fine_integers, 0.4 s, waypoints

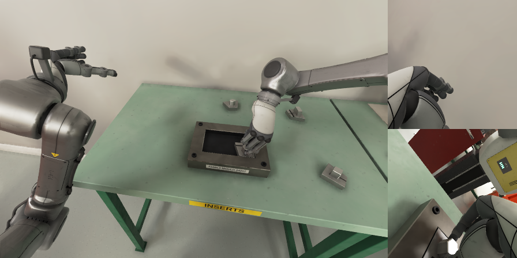R 528 -161 58, 5 34 -94, -99 16 0, 10, tips 16 32 134, 16 68 135, 7 48 68, -11 46 60. L 602 263 302, 83 -50 -23, -54 -83 -16, 104, tips 9 10 133, 25 -112 135, 7 -113 135, -11 -113 131. Base. Camera 139 1 488, 74 1 -67, 2 -100 0
52844,-16080,5815,-18550,21750,3256,956,1558,3240,13396,1645,6787,13519,696,4845,6783,-1071,4621,6002,60167,26327,30157,21611,-7981,17843,10370,877,990,13310,2492,-11246,13485,652,-11253,13532,-1134,-11317,13131,0,0,0

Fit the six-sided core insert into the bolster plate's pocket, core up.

52583,-16788,6831,-18349,21903,3223,1187,1526,3050,13315,1669,6949,13538,691,4850,6781,-1067,4539,6068,60170,26349,30144,21603,-7979,17854,10370,878,986,13311,2493,-11249,13484,652,-11251,13532,-1134,-11317,13131,-11,-8,0
